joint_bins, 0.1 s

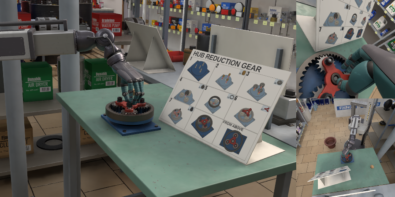R joints -21 94 115 -25 -66 44, 713 196 98, 1 -1 -100, 95 -31 1, 24, tips 15 28 122, 21 67 123, 4 67 123, -13 71 120, -28 69 108. Torso joints 606. Base. Camera 982 -986 480, -17 94 -30, 98 19 5

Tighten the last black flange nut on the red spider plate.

132 128 119 130 130 123 67 128 128 128 128 128 128 128 128 128 128 128 128 128 128 128 128 128 128 128
